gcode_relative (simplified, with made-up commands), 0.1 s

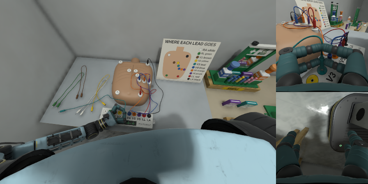R -52 -290 510, -5 0 -100, -5 100 0, 112, tips 19 -66 131, 19 66 131, -19 66 131, -19 -66 131. L 302 31 872, 42 -91 -5, -91 -41 -2, 0, tips 19 5 108, 19 -6 108, -19 -11 107, -19 10 107. Base. Head -9 62. Camera 113 -10 1439, 46 -8 -88, -16 -99 0

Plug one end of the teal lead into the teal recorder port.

T2 G91 G1 X0.0 Y0.0 Z0.0 A0.0 B0.0 C0.0 S0.3
